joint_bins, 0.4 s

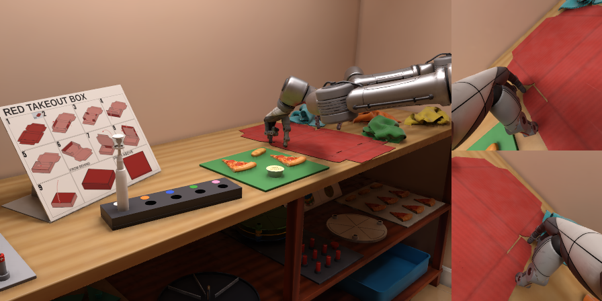R joints 73 39 -77 63 69 -50 33, 850 -210 899, -9 -2 -100, 97 21 -9, 48, tips 12 8 133, 15 96 134, 7 47 80, -11 44 71. L joints 69 31 -67 66 54 -61 46, 835 126 899, -9 1 -100, -99 13 9, 47, tips 12 -8 133, 16 -97 134, 7 -47 80, -11 -43 72. Torso joints 727. Base. Camera -224 1346 1360, 71 -64 -30, -67 -74 0

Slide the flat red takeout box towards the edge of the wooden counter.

117 151 128 191 95 115 178 111 128 128 128 129 126 128 128 128 128 128 128 128 111 153 132 183 114 115 150 111 128 128 128 128 129 128 128 128 128 128 128 128 128 128 128 128
